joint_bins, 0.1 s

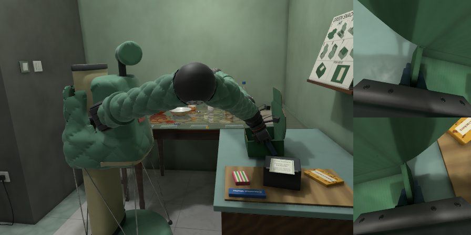R joints 112 36 -120 114 67 -62 86, 798 -110 38, 50 -1 -86, -1 -100 0, 9. L joints 104 40 -110 114 64 -69 81, 799 115 38, 50 1 -87, 0 -100 -1, 9. Torso joints 460. Base. Camera 600 -1214 463, -21 95 -23, 98 20 -6

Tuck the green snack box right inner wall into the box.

127 128 128 128 126 128 129 0 126 128 128 128 126 129 130 0 128 128 128 128
